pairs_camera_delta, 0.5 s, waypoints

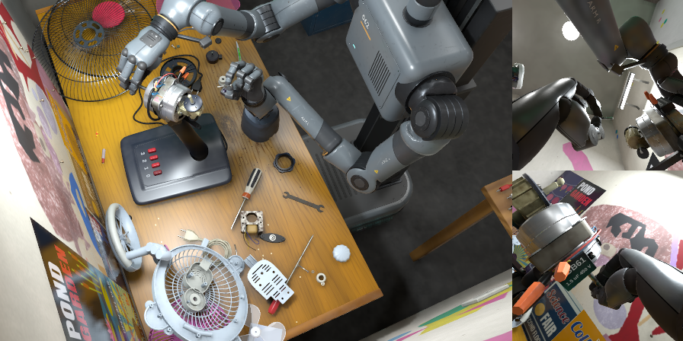R -280 -188 1146, -49 71 51, -34 37 -86, 0, tips 16 43 121, 24 50 124, 6 49 121, -14 43 56. L -63 -195 1167, -43 41 -80, -27 79 55, 0, tips 17 -38 107, 24 -51 109, 6 -45 65, -13 -42 58. Base. Camera 1384, 4 -38 -93

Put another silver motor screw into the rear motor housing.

R: position x=-1 y=+2 z=-3 rotation rx=-0.4 ry=-0.9 rz=-2.9 grip=+1 thumb thumb_x=+6 thumb_y=+28 thumb_z=-15 index index_x=-1 index_y=-18 index_z=-9 middle middle_x=+0 middle_y=-9 middle_z=-5 ring ring_x=+0 ring_y=-1 ring_z=+0 | L: position x=-45 y=+13 z=-18 rotation rx=-0.3 ry=+0.0 rz=-0.6 grip=+1 thumb thumb_x=+1 thumb_y=-2 thumb_z=-1 index index_x=+0 index_y=+3 index_z=-2 middle middle_x=+0 middle_y=+0 middle_z=+0 ring ring_x=+0 ring_y=+1 ring_z=+1 | base forward=+0 left=+0 turn_left=+0.0
